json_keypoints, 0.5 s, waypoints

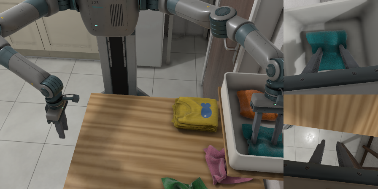R 652 -171 137, 10 0 -99, 99 -7 10, 37. L 822 599 343, 35 -2 -94, -7 -100 -1, 56. Base. Camera 1389 198 1184, -68 -2 -74, -2 100 -1
{"right": {"points": [640.0, -170.1, 256.3, 624.1, -168.8, 134.0, 680.5, -172.6, 139.9]}, "left": {"points": [779.3, 600.8, 455.6, 819.0, 560.8, 342.9, 824.5, 637.0, 343.7]}, "base": [0.0, 0.0, 0.000]}

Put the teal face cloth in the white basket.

{"right": {"points": [640.4, -170.1, 256.0, 624.4, -168.6, 133.7, 680.8, -172.5, 139.5]}, "left": {"points": [778.9, 600.5, 452.0, 817.3, 549.4, 339.1, 825.2, 647.3, 340.3]}}
